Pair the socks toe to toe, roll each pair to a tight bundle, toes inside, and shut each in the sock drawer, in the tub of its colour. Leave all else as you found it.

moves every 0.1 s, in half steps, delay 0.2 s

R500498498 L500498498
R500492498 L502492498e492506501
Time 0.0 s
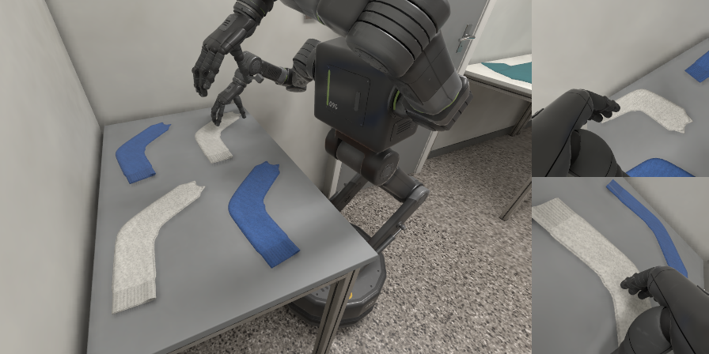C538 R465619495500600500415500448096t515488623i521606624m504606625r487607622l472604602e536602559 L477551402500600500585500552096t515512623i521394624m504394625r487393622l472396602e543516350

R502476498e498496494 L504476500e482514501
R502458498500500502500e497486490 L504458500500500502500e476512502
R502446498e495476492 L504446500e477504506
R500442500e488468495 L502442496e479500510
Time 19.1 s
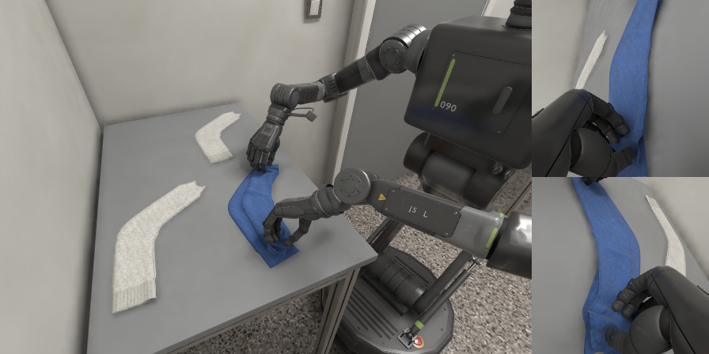C538 R501625425492600501447497415033t515522624i521572625m504570625r487569622l472574610e565590504 L511624350473593474580507441025t515474624i521432625m503434625r487433622l472431610e600568295

R508498508t500498500i500499501 L510498493t500497500i501501501r500499500
R506494507t500513499m500498499r500499500l500497500 L510494493
R506486507t500521498i500493500m500497499r500498500 L507484494t500501500i500499500m500497500r500498500l500498500
R505466504501498498500t500513499i500497500m500499499r500500501l501500500 L504450495
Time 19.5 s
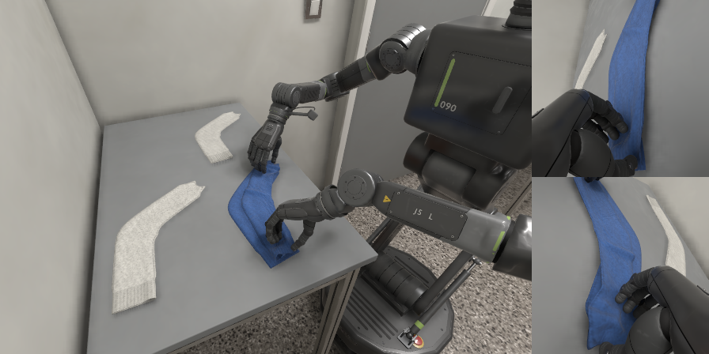C538 R502625426492600500447496415043t516516624i521577625m504573626r488573621l472575609e567590505 L513624349473593474580507441028t515475624i521431626m504433625r488432622l473430609e602568294

R507448505502494495500t500496501i500502500m500504500r500505500l500505500 L503418497
R509440509506486487500t499485502i500506501m500508501r500508500l500508500 L501396494e494438484
R512446512508482482500i500505500l500507500 L501398483501496498500e496436485
R509466509506486485500 L495420447504488495500e510448478
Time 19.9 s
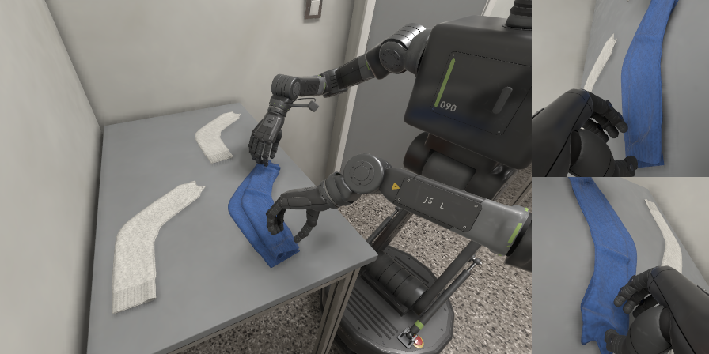C538 R503616428496600502451500413039t515522624i521577625m504576625r488576622l472578609e563585507 L513611349472592474580507441031t515476624i521430625m504430625r488430622l473428609e601561291

R505484504t500497500m500501500l500501500 L492448409508480492500e526464472
L489470386510476491500e533478471
L489474381510474491500e531482474
L489478381510474491500e525484478
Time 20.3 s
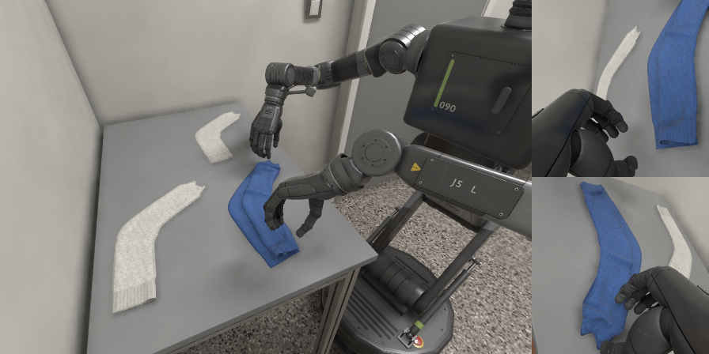C538 R505612429502600505457505410049t515515625i521579625m504579626r488580622l472582609e559580508 L512599334479595475587506450031t515476624i521430625m504430625r488430622l473428609e605552286

L489476381509474491500
L489476381508474492500
L490474380508474492500
L491476387510476493500
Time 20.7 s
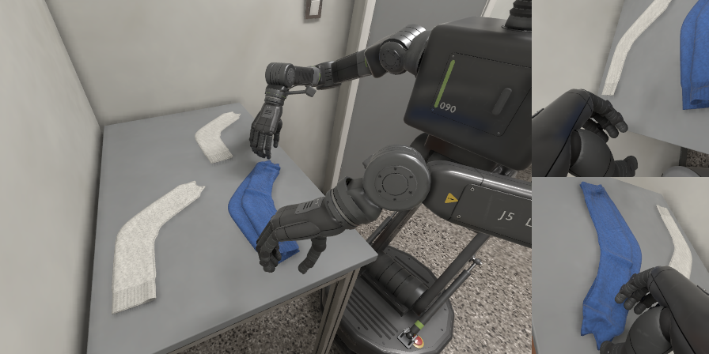C538 R504612429503600505457505410049t515515625i521579625m504579626r488580622l472582609e559581508 L510595311489597479594503467031t515476624i521430625m504430625r488430622l473428609e610550283

L493480401508478492500
L496488439504486495500
L500494476
hold
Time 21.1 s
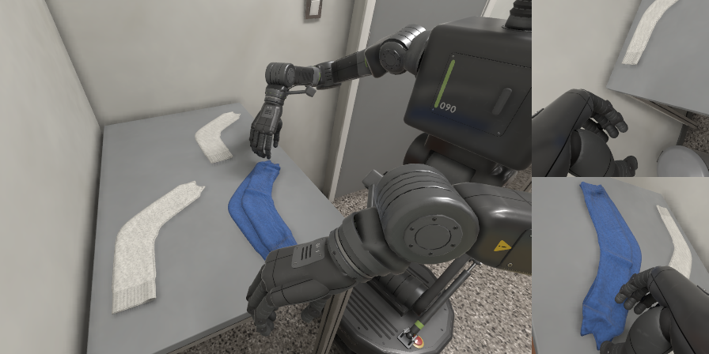C538 R504612429502600505457505410049t515515625i521579625m504579626r488580622l472582609e559581508 L508591292497599483598500481031t515476624i521430625m504430625r488430622l473428609e610548282

hold
hold
hold
hold
R501498498
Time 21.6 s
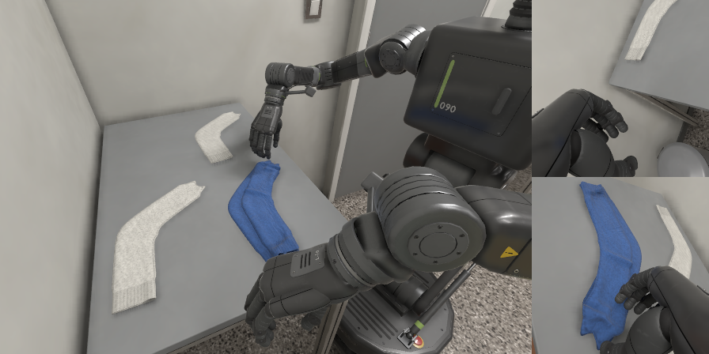C538 R505612429503600505457505410049t515515625i521579625m504579626r488580622l472582609e559581508 L508591291497598483598500481031t515476624i521430625m504430625r488430622l473428609e610548282

hold
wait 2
R503530499
R503558499
R503568499
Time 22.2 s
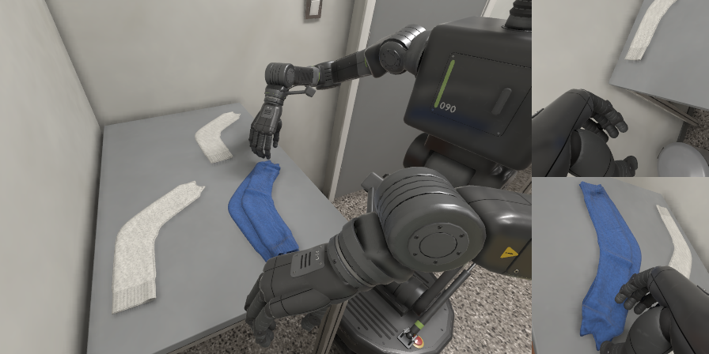C538 R504613429502600505457505410049t515515625i521579625m504579626r488580622l472582609e559581508 L508591291497598483598500481031t515476624i521430625m504430625r488430622l473428609e610548282

R504552500
R514530502499504502500
R523510508499508502500
R534504513497512501500
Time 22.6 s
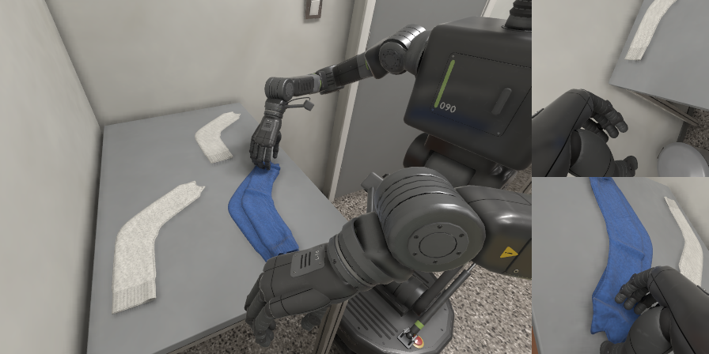C538 R504625429502600504457505410049t515515625i521579625m504579625r488580622l472582609e563585507 L508591292497598483598500481031t515476624i521430625m504430625r488430622l473428609e610548282

R539506515497512501500
R544506515497514501500
R546506516500516500500i500500501m501500500
R547506517500516500500
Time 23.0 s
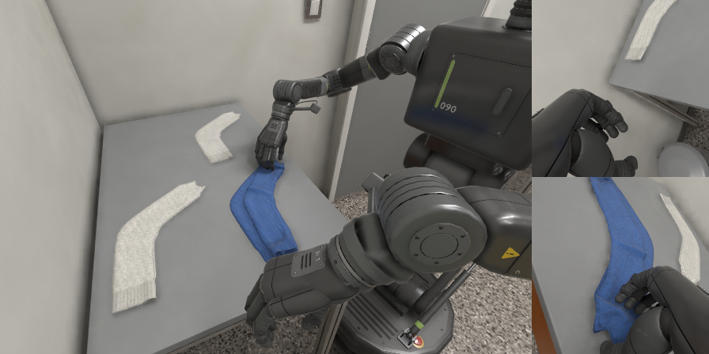C538 R510625431500600501450501414050t515515625i521580625m504580625r488580622l472582609e573589509 L508591291497598483598500481031t515476624i521430625m504430625r488430622l473428609e610548282

R547508517495514502500t500502500i500497500m500497500r500498500l500498500
R540512513480510511500t501506499m500499500r500495500l500495500
R530518511465504524500t501517497i500491499m500496499
R524520511458500530500t500502500i500496500m500496500r500498500l500498500
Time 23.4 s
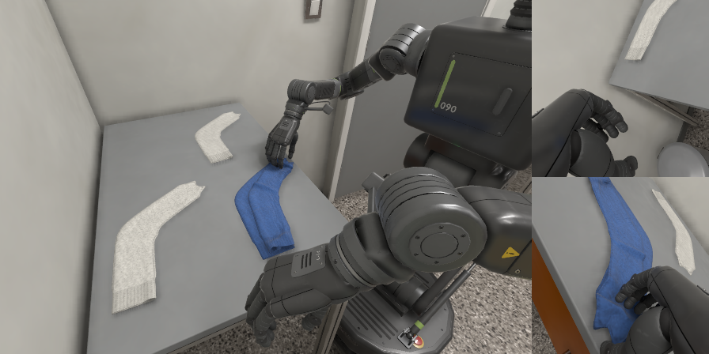C538 R518625434497600497441496419049t515515625i521580626m504579625r488579622l472581609e589592509 L508591291497598483598500481031t515476624i521430625m504430625r488430622l473428609e610548282

R519522511457500533500t500506500i500497500m500498501r500498500l500498500
R514520508458502532500t500505500i500497500m500498501r500497500l500497500
R512518507461502529500t500507499i500495499m500497500r500496500l500496500e582516458
R510516507465502526500t500507498i500494499m500496499r500496500l500497500e574540432
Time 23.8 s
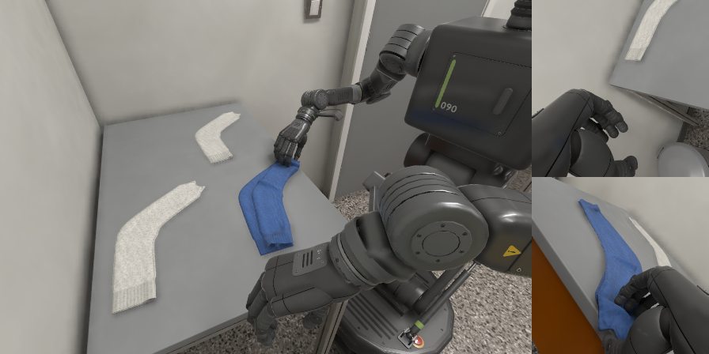C538 R522628434477592469445461426039t515522624i521576625m504577625r488575622l472576609e613593506 L509591292497598483598500481031t515476624i521430625m504430625r488430622l473428609e610548282

R511512505467500525500t500503500i500496500l500498500
R510508502473500521500m500497500l500498500
R509504500479500517500i500496500r500498500
R509502500483500514500t500502499i500495499m500497500r500497500l500498500
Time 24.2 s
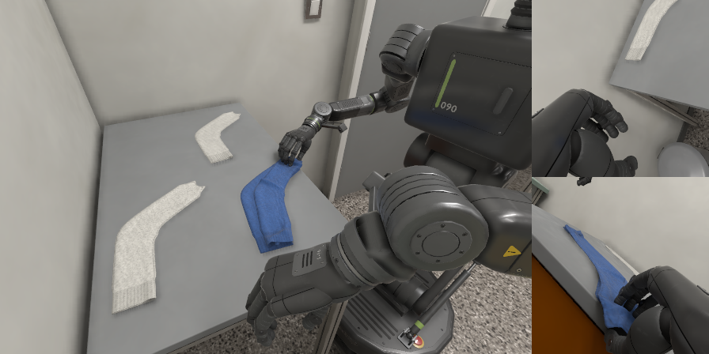C538 R524630435462577449454436439031t516528623i521574625m504575625r488571622l472573609e626601491 L509591292497598483598500481031t515476624i521430625m504430625r488430622l473428609e610548282

R508500501484500512500m500497500l500498500e515514467
R506498501484500511500t500504499i500495499m500497499r500498500l500498500e506504485
R506498501490500509500t499496502i500500501m500499501r500497500l501498500
R506496501490500507500t499501502i500495501m500494501r500494500l501495500
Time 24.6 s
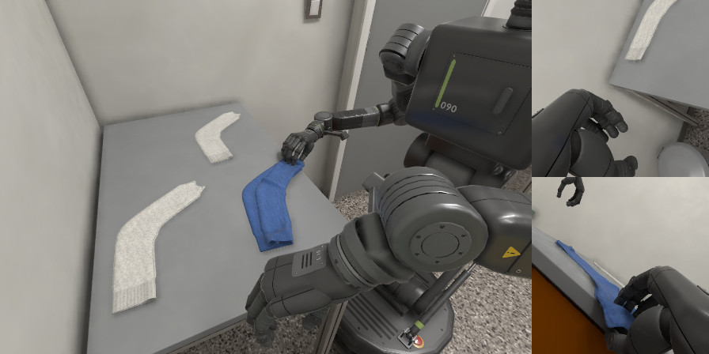C538 R525630435455566440461425447026t516530623i521570625m504572625r488568622l472570609e629604484 L508591291497598483598500481031t515476624i521430625m504430625r488430622l473428609e610548282

R506494501491500505500i500490501m500489501l500495500
R505494498494500504500t500504500i500488500m500487500r500494500l500495500
R505496498497500503500t500504500i500493500m500493500r500494500l500495500
R504496500497500503500t500504500i500492499m500493499r500494500l500495500
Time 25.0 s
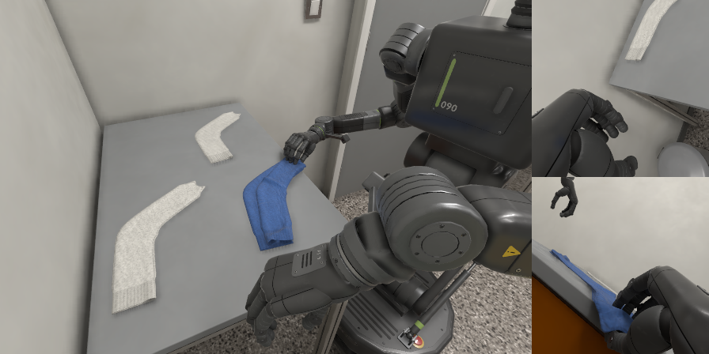C538 R526629435452560436464420452019t515530625i521564626m504564626r488563622l472565609e630605481 L508591291497598483598500481031t515476624i521430625m504430625r488430622l473428609e610548282

R503494499500498500500t500504500i500492499m500492499r500494500l500495500e501494513
R496478494517498486500t500505500i500492499r500494499l500494500e490458572
R488464488537500470500t500505500i500492499m501493499r500494499l500494500e464414637
R488458484542500468500t500505500i500493499m501492499r500494500l500494500e432388658
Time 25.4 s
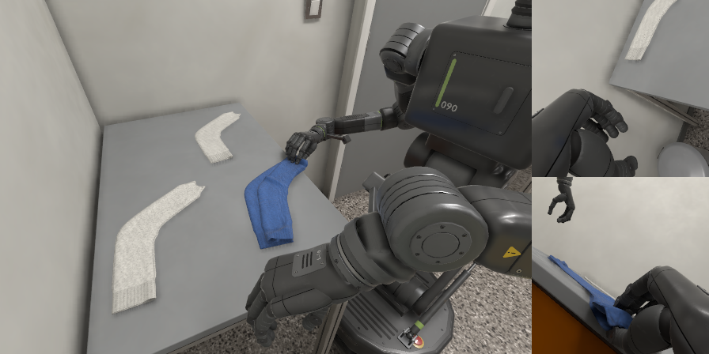C538 R527628434452559435465419453007t515535625i521557626m503557626r488556622l472559609e630603485 L508591291497598483598500481031t515476624i521430625m504430625r488430622l473428609e610548282

R489464484535500474500t500501500i500494499r500495500l500494500e415394633
R492474483529500478500t500504499r500496500l500495500e411408598
R493478482526500481500t502523492i499487495m500494497e420436563
R493478482525500483500t504539481i498480490m501490494e440480526
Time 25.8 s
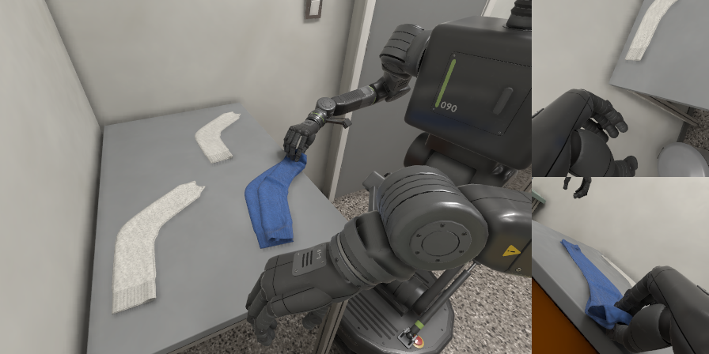C538 R525622433466582454451443434001t515535626i521551626m504550626r487548622l472551610e615583512 L508591292497598483598500481031t515476624i521430625m504430625r488430622l473428609e610548282

R493480486526500481500t507549471i497473486m501487492e452518501
R489480486532502477500t507547470
R487480481542502468500i497472485
R482478477550502461500t507547471m501486492
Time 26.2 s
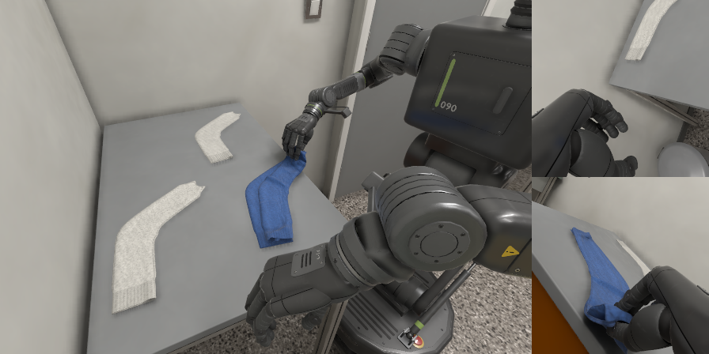C538 R524619430478593469446462425000t515538625i521551626m505549626r487547622l472549609e603582515 L508591292497598483598500481031t515476624i521430625m504430625r488430622l473428609e610548282

R482480477552502462500t507547471i497471485
R486484483542502470500
R491490490528502482500i496470484
R497496492517500486500
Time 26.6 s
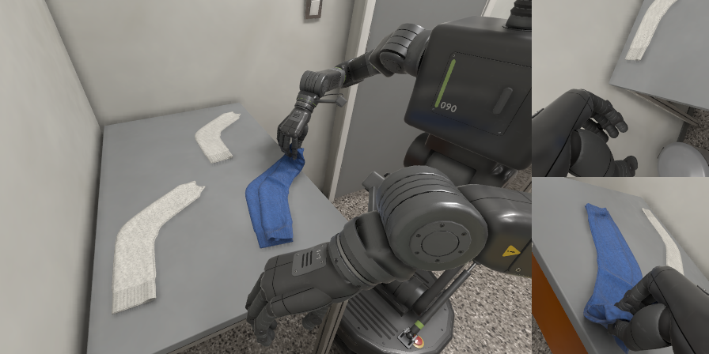C538 R522615427501600501441502420000t515539625i521552626m503549625r487547622l472549609e568575515 L508591292497598483598500481031t515476624i521430625m504430625r488430622l473428609e610548282

R499496493514500489500
R499496493514500489500
R497498492514500489500t507547471e443448481
R496498494514500489500e455478478
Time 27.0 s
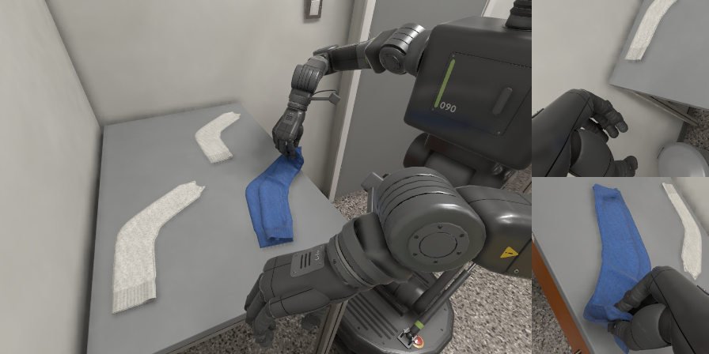C538 R521615426511598514441518421000t515540625i522552626m503548625r487547622l472549609e554564512 L508591291497598483598500481031t515476624i521430625m504430625r488430622l473428609e610548282

R496496494516500489500e463514470
R497496492516500489500
R498496490516500489500e466528468
R497498492514500489500
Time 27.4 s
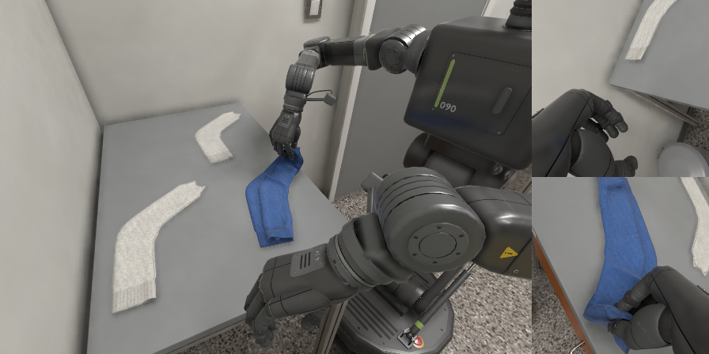C538 R520615426518595524443531424000t515540625i522552626m503549625r487547622l472549609e546563507 L508591291497598483598500481031t515476624i521430625m504430625r488430622l473428609e610548282

R496498489516500488500
R491502485529500480500
R487506479539500471500
R485510474546498466500
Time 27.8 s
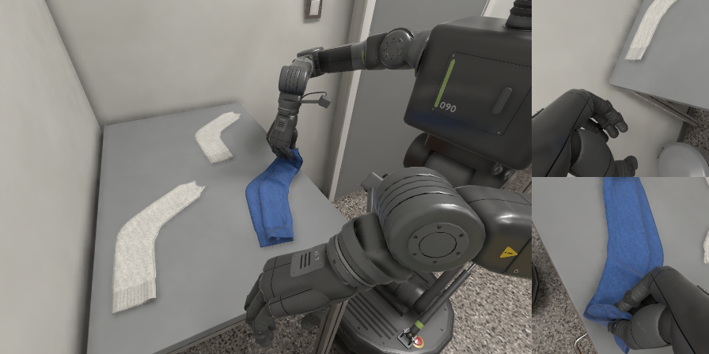C538 R519615425526590535446544428000t515540625i522552626m503549625r487547622l472549609e539573497 L508591292497598483598500481031t515476624i521430625m504430625r488430622l473428609e610548282

R486516472542498468500e444532390
R486522472538498473500e449502412
R486528478524500485500e466492443
R488532484
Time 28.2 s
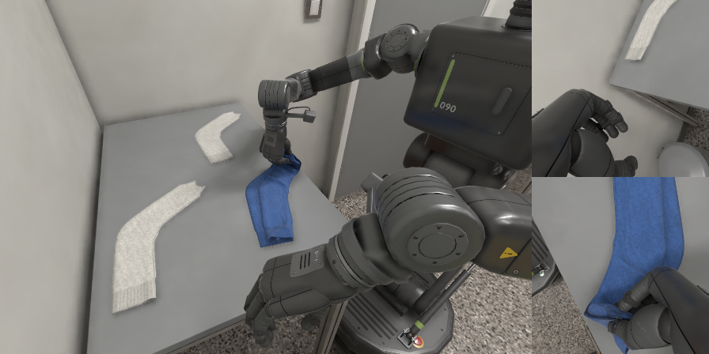C538 R516617420544569558459573445000t515540625i522552626m503549625r487547622l472549609e528581476 L508591291497598483598500481031t515476624i521430625m504430625r488430622l473428609e610548282

R495520491t505537479i496477488m502491494r500502500l500502500
R502504496t502520492i498488495m501497498r500503500l500503500e496494498
R500494496t500499499i499503499m501507500r500508500l500508500e491484500
R497492492500500500500t499500500i498500499m501502500r500504500l500504500e489484495
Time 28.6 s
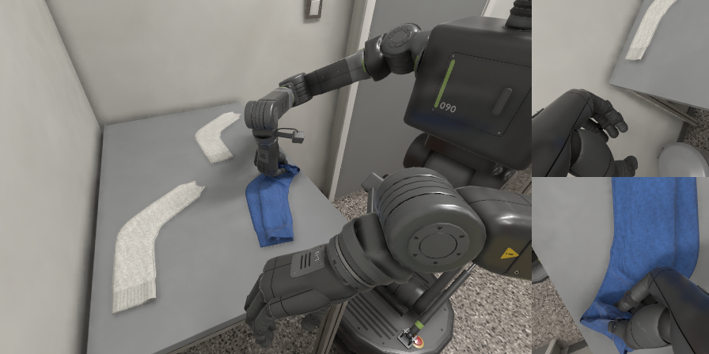C538 R514622418547562563463579451000t516541624i523553627m503549625r487548621l472550609e526581472 L508591291497598483598500481031t515476624i521430625m504430625r488430622l473428609e610548282

R491490485t499494500i498503498m501507500r500508500l501506500e486484487
R486490478t499496500i499501498r500504500e483480479
R480488471t500491500i499507498m500510499r500508500l501507500e478476471
R478486466t500490500i500509500m500509500r500509500l500507500e478476466
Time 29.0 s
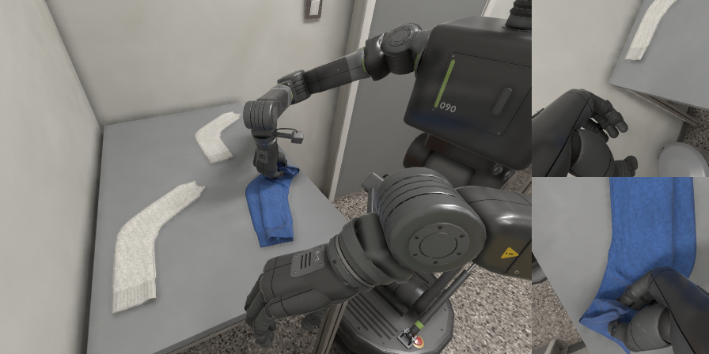C538 R513620416547561563463579451003t515538624i521556625m504556625r487555621l472557609e523577470 L508591291497598483598500481031t515476624i521430625m504430625r488430622l473428609e610548282

R478484466t500493500r500508500l500507500e478474466
R479478469497500503500t500498500i501502501m500501500r500503500e479470473
R490460487479500517500t500495500i500505501m500505500r500506500l500508500e492452529
R508444508457500533500t500490500i500510501m500510500r500511500l500511500e516444597
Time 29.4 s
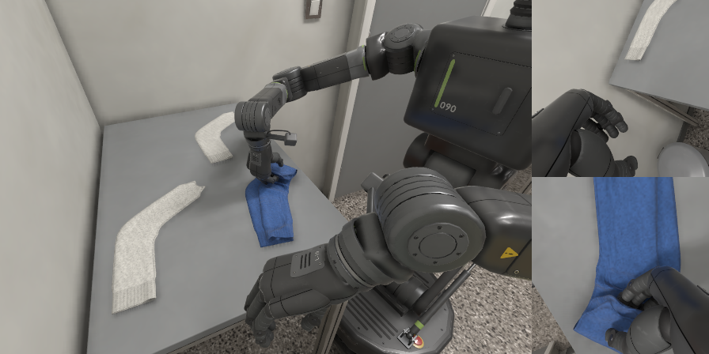C538 R508618409547562563463579451021t515529624i521565625m504565625r487565621l473565609e519572464 L508591291497598483598500481031t515476624i521430625m504430625r488430622l473428609e610548282

R523438532438500547500t500485500i500515500m500515500r500516500l500514500e551438656
R532446542428502554500t500487500i500513500m500512500r500512500l500511500e586430678
R533456543431502553500r500507500l500508500
R533468539435500548500m500503500
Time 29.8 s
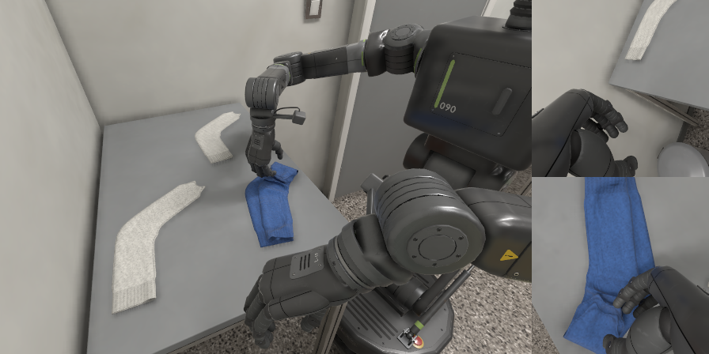C538 R508610411529587540448550431044t515517624i521577625m504577625r487578622l473579610e527560489 L508591291497598483598500481031t515476624i521430625m504430625r488430622l473428609e610548282

R531474533444498543500
R528478530451498537500e608388576
R525482527456500531500e597420554
R523486523463500525500e582458538
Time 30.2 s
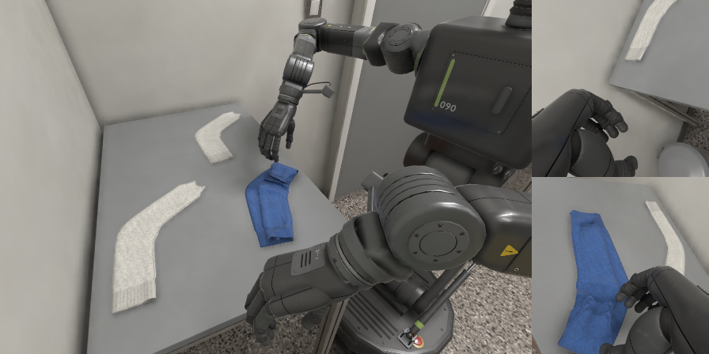C538 R513604417498600500440499420055t515512624i521582626m504582625r487582622l473584610e549537512 L508591292497598483598500481031t515476624i521430625m504430625r488430622l473428609e610548282

R516490514478498514500
hold
hold
R502500496
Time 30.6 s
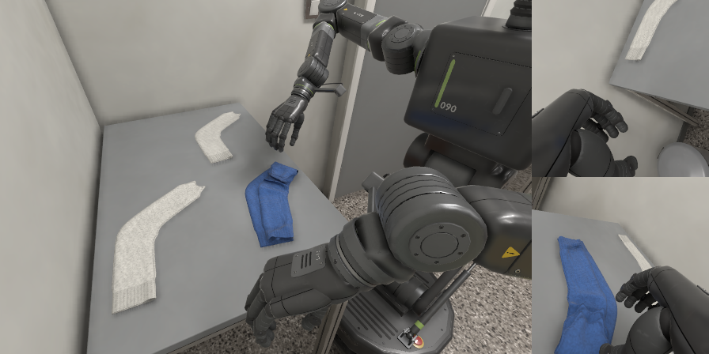C538 R516602420484597479442474423055t515512624i521582626m504582625r487582622l473584610e560532517 L508591292497598483598500481031t515476624i521430625m504430625r488430622l473428609e610548282

hold
R503500499t500501500i500499500m500499500r500499500
R501526503501498498500l500499500
R499560506503496497500
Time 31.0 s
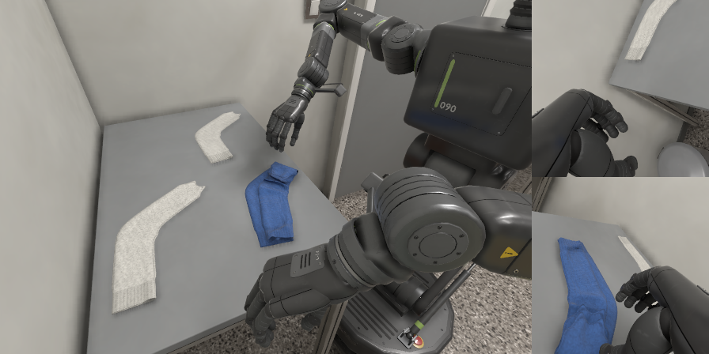C538 R516602419484597479442474423055t515512624i521582626m504582625r487582622l473584610e560532517 L508591291497598483598500481031t515476624i521430625m504430625r488430622l473428609e610548282

R498584510505494498500
R500588509505494498500
R501574507503496499500
R502554501t500502500i500498500m500498500r500498500
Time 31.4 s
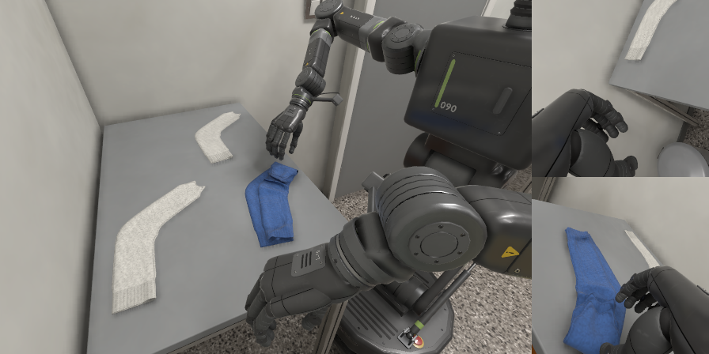C538 R515614421486597481444477420053t515513624i521581626m504581625r487582622l473583610e555537516 L508591292497598483598500481031t515476624i521430625m504430625r488430622l473428609e610548282

R501530498t501504500m500499500r500497500l500497500
R502512496497500501500t501516498i500492499m500496499r500494500l500494500
R499504497497500503500t500503500i500497500m500497500r500497500l500499499
R496502494494500504500t501508500i500495500m500497500r500495500l500496499
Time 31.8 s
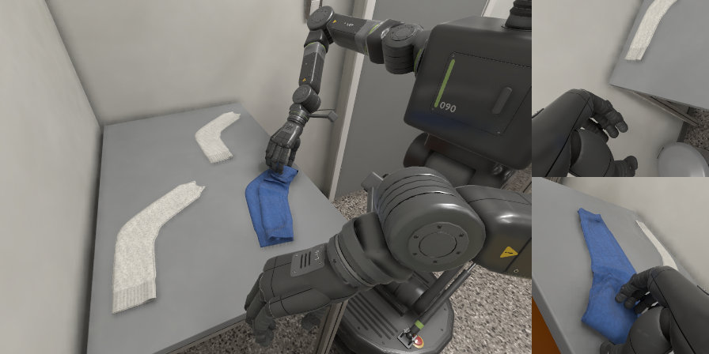C538 R515624421487597481445477419050t514514624i521579625m504580625r487579622l473581610e552541514 L508591292497598483598500481031t515476624i521430625m504430625r488430622l473428609e610548282

R496498494494500504500t502520495i500487498m500492499r500494500l500494500
R498500495494500504500t504538486i500478494m500487497
R496498494493500506500t504539481i499476492m500485496r500494500l500493500
R498498495493500506500t503524488i499483494m500488497r500493500l500493500
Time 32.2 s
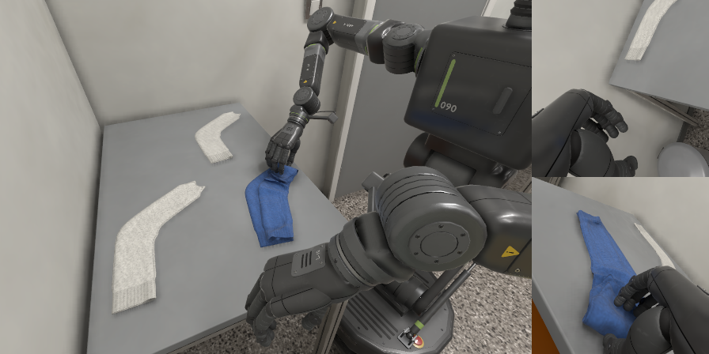C538 R515625421485596478446473420022t516533622i521568624m504573624r487572622l472575609e551542514 L508591292497598483598500481031t515476624i521430625m504430625r488430622l473428609e610548282

R500498496492500508500t502517492i499484495r500493500l500493500
R500498496490500507500t502516493m500492499r500495500l500495500
R497498497490502509500t503518492i500482495m500492499r500496500l500496500
R499498497488500508500t503519491i500481494m501491498r500496500l500496500
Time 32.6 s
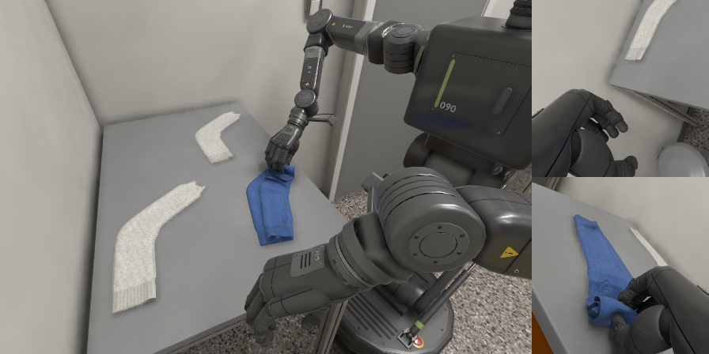C538 R514625420481594473447467422004t516545618i520564624m504564623r487565622l472567609e552543514 L508591291497598483598500481031t515476624i521430625m504430625r488430622l473428609e610548282

R500500496487500510500t503522488i500478492m501489496r500496500l500496500
R499500497484500511500t503524487i500477492m501488496r500496500l500496500
R499500497481500513500t504527484i500475490
R501500498477500516500m500488495r500497500l500498500
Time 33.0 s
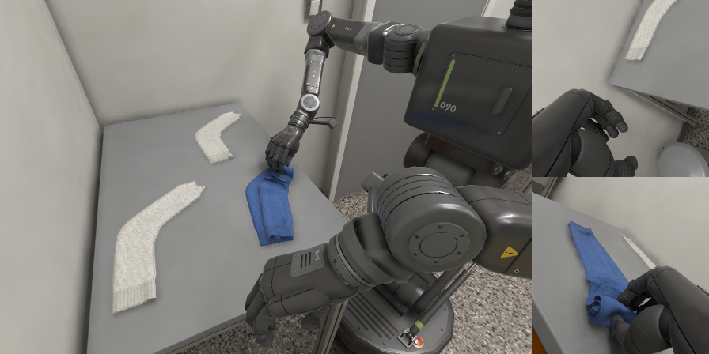C538 R513625419476591465449458425003t517545619i520564625m504563624r487561622l472562609e552545514 L508591292497598483598500481031t515476624i521430625m504430625r488430622l473428609e610548282

R502498495481500513500t504528483i501473489m500487495r500497499l500498500
R502496495488498508500
R501496494t505528483
R500496496t503530482i496473488m501486494r500497500l500498500
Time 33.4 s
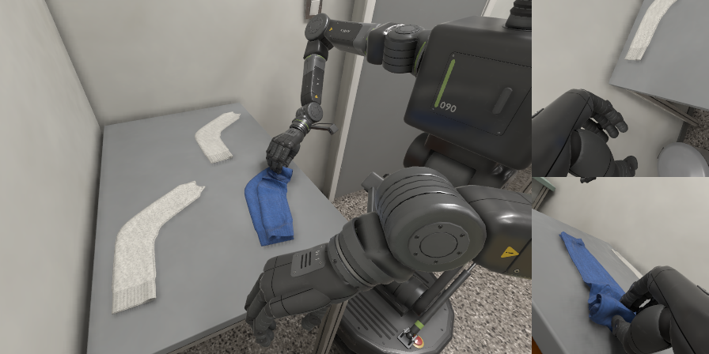C538 R512624418468583454453444432001t517546619i521563626m503562625r487558622l472559609e550546513 L508591292497598483598500481031t515476624i521430625m504430625r488430622l473428609e610548282

R498492495505500498500i495473488
R496486494511500494500m501485493r500497500e505492504
R496484494515500491500t502530481i496471487e507488505 Le500496500
R497484492516498489500l501499500
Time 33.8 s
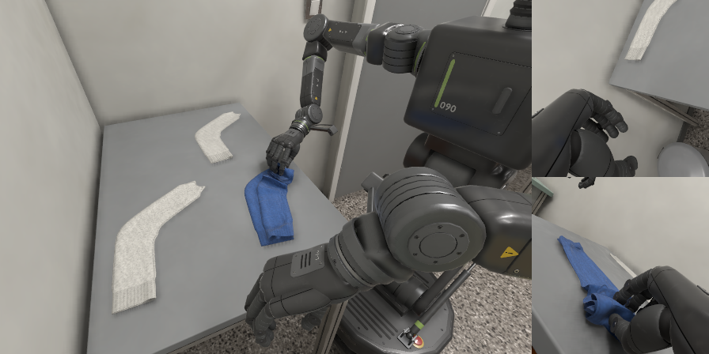C538 R512624417469583454453445431001t518546620i522564626m503561626r487556622l472557609e550545513 L508591291497598483598500481031t515476624i521430625m504430625r488430622l473428609e610548282

R498488495518498488500
R497482492516496489500r501498499
R497482492516496489500
R498482490515496491500
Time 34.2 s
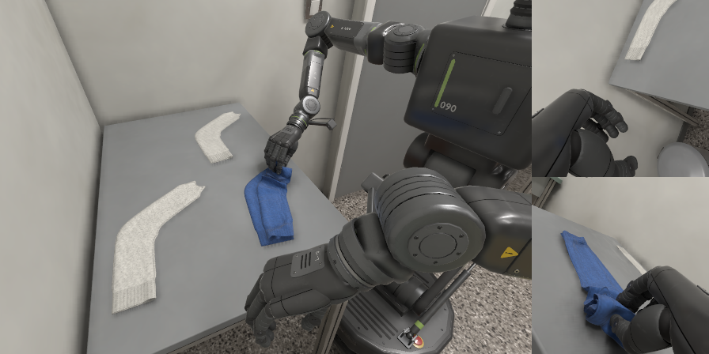C538 R511622416476590464451456425001t518546620i521564626m503561625r487555622l473556609e551544514 L508591291497598483598500481031t515476624i521430625m504430625r488430622l473428609e610547282

R498486490516498489500
R497488492517498490500t504531480
R497490492517498490500
R497488492517498490500i499470487m501485493
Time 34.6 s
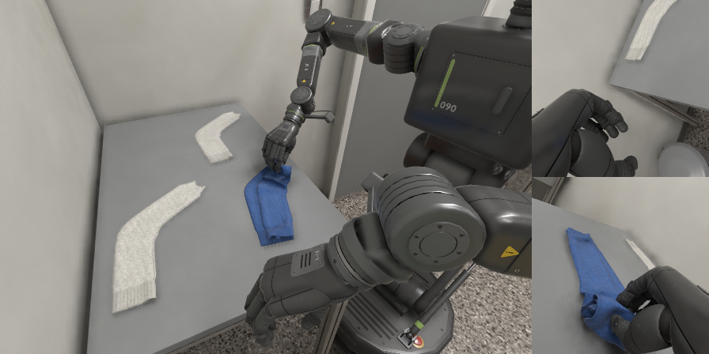C538 R510619415483595473450468420001t518546620i521563626m503561625r488555622l473556609e549542512 L508591291497598483598500481031t515476624i521430625m504430625r488430622l473428609e610547282

R497490492518498488500
R497490492518496488500l500499500
R500490491518496488500r500498500
R500490491517496490500t504532480
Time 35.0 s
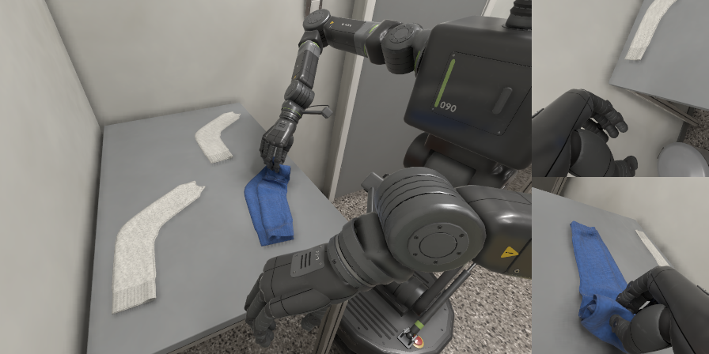C538 R509617414490598485449482416001t518546620i521563626m502560625r488554622l473556609e546543510 L508591291497598483598500481031t515476624i521430625m504430625r488430622l473428609e610547282

R500490491517498490500
R496490489523498488500i499470487m502486494
R490490483540494478500
R485490474556490468500
